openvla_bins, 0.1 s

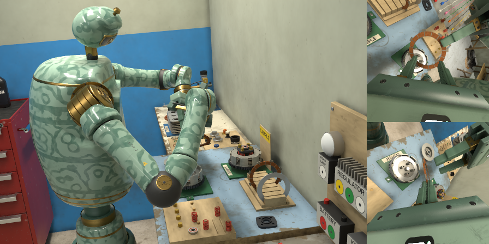R 42 35 1340, -4 45 89, 9 -89 45, 2. L 20 18 1414, 14 92 -37, -66 -19 -73, 53. Base. Camera 1519, -7 -95 -31

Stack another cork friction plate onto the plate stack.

126 128 128 133 124 118 1 128 128 128 128 128 128 123 128 128 128
